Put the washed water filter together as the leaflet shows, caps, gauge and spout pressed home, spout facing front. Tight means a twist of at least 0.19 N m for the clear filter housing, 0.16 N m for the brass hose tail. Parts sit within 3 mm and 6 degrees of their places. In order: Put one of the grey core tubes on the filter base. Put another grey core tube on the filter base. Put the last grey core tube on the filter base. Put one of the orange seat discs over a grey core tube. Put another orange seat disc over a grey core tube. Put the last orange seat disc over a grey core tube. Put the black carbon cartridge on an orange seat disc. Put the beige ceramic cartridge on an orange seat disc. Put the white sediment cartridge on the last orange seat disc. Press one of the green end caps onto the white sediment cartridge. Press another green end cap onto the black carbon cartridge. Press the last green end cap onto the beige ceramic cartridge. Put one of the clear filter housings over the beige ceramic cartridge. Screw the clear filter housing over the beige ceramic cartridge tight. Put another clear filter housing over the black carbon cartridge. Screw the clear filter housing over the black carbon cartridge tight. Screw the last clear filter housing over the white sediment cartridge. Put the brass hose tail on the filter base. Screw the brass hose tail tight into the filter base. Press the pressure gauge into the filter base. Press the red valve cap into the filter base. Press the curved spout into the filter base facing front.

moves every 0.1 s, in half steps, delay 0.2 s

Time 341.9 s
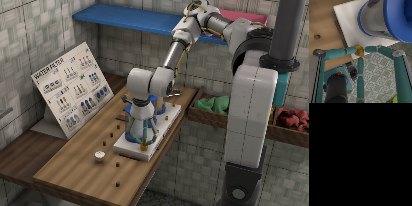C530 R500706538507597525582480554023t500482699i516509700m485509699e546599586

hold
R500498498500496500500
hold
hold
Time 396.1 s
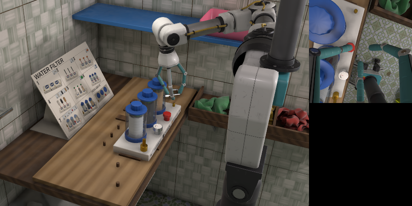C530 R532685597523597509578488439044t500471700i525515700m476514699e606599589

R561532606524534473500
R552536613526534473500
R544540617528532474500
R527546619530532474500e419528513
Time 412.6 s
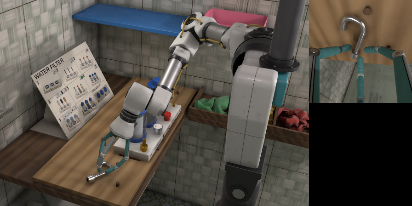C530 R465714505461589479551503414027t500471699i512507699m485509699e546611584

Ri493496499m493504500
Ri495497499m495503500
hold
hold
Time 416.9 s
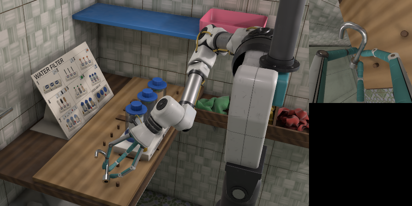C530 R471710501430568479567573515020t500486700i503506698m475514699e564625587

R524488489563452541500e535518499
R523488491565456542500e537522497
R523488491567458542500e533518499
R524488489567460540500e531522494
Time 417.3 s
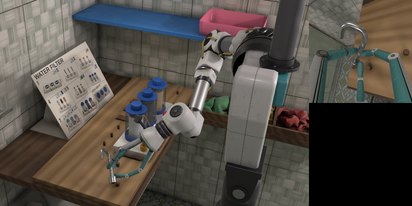C530 R474707499420557479537573558020t500486700i503506698m475514699e569629586

R524490489569462540500e527522494
R524494489569466538500
R520498489562472535500
R514504490549480527500
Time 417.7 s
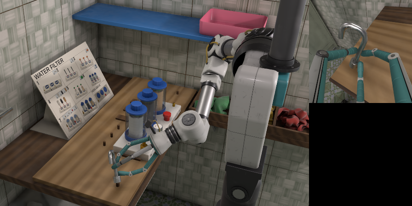C530 R478705498413545480505548588020t500486700i503506698m475514699e573633585

R507506491532486519500
R503506494521492511500
hold
R501500496
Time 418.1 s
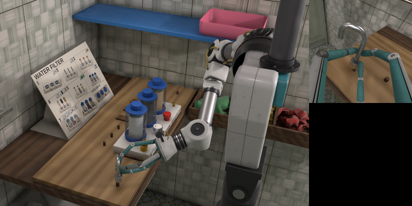C530 R480705497409536481488522597020t500486700i503506698m475514699e572636584

hold
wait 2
R500498498502500500500
R498500500504500501500
R498502502506500501500
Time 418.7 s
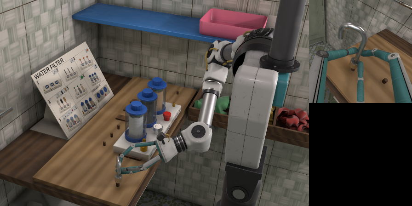C530 R480706497408536481487518597020t500486700i503506698m475514699e571636583

R498506502
R500508500
R500510498
R501512496
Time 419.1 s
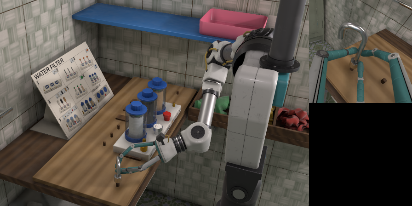C530 R479707498408536482487516598020t500486700i503506698m475514699e571636583

R501512496
R502512498
R502512498
R502512498
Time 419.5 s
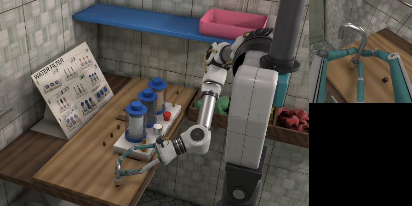C530 R479709498408536482487516598020t500486700i503506698m475514699e570638582

R501512496
R500510498
hold
hold
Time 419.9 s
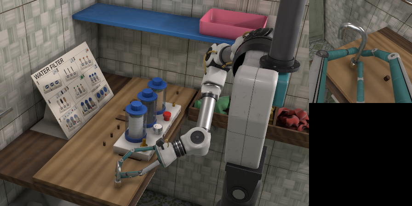C530 R479711498408536482487516598020t500486700i503506698m475514699e570639582

hold
R501498496498500500500t500502499i497492497
Rt500501500i499497499
Rt500500499i501500500
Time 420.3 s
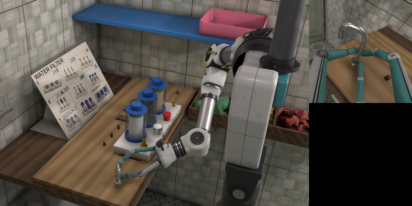C530 R479712498408536482487516598020t500486700i502505698m475514699e570639582

R504496499502500500500t500500499i502501501m498501500
R524488501t500499499i502501500e533492507
R546480507t500498500i503501500m497502500e555486510
R551480513t500494500i508503500m495503500
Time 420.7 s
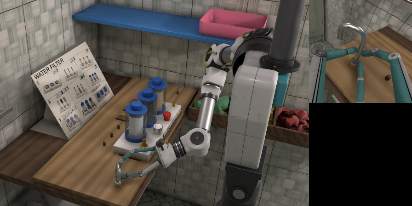C530 R480711498408536482487516598023t500483700i504507698m474515699e571639582

R540484520t500488500i518508501m491505500
R511494534494502499500i517507501m493504500
R487500547487506494500m497502500
R478500543466516485500i505501500m501499500
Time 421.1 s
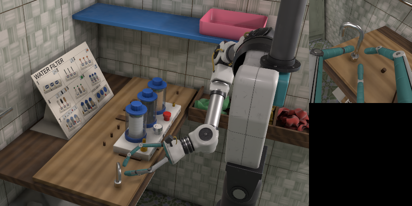C530 R487709501408536482487517598047t500472700i519513699m466520699e579635584

R479500531445526472500m503498500
R484496516430534466500m504498500
R486494512427538463500m504498500
R486492510427542463500m504498500
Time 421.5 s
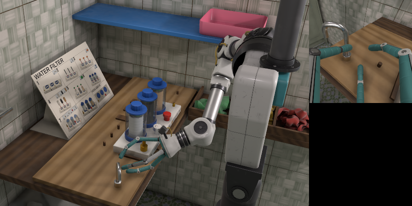C530 R483710508411543483503543590050t500471700i524514699m468518699e582631586

R486492510429544463500m504498500
R487492508429548463500m504498500
R485492508431550464500m504498500e501484506
R485492508433554462500m503498500
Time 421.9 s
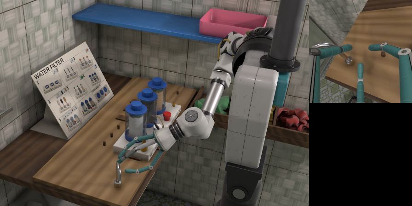C530 R481710510418555483536572560046t500471700i524514699m472516699e584628587

R484490510437556462500
R485488508439558463500
R485488506440560465500
R483488506440564465500
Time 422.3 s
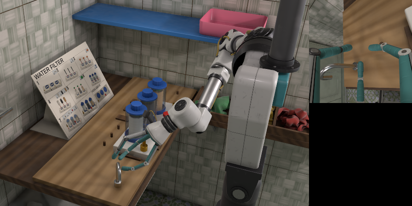C530 R479710512426566485565575513044t500471700i524514699m475514699e583626588

R483488504442566465500
R484486502447568464500
R484484500449568464500
R486482498451570465500
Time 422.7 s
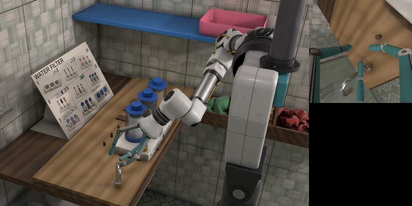C530 R477708513436575487574556462044t500471700i524514699m475514699e579626588

R486482498452572467500e468494499
R489480494456574467500e460496496
R487480494458576468500
R489480490460578466500
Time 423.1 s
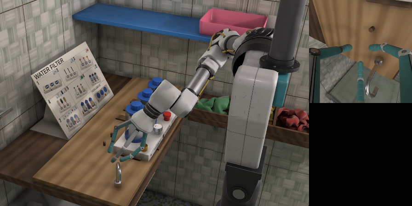C530 R475706514446584488557526422044t500471700i524514699m475514699e573626587

R489480490464580467500
R492480489466582467500
R494480487470582469500
R494480487472584470500
